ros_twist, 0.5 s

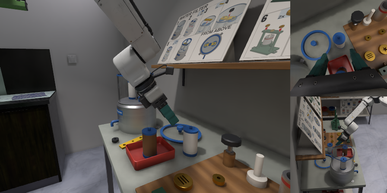R 834 -281 147, 53 -22 -82, -37 -93 0, 66. Camera 522 -630 321, 52 83 -22, 84 -53 -3

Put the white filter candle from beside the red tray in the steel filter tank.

twist: {linear: {x: 0.119, y: -0.061, z: -0.020}, angular: {x: 0.00, y: 0.01, z: -0.05}}
gripper: {position: 0.069}
